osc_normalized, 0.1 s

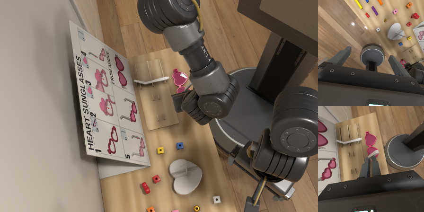R 415 -145 879, -33 -48 -81, -82 57 0, 7. L 545 157 1049, 0 0 -100, 0 -100 0, 110. Base. Camera 744 122 1762, -25 -32 -91, -66 75 -8

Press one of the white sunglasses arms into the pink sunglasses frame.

[0.005, -0.005, -0.007, 0.000, 0.000, 0.000, 1.00, 0.000, 0.000, 0.000, 0.000, 0.000, 0.000, -1.00, 0.000, 0.000, 0.000]
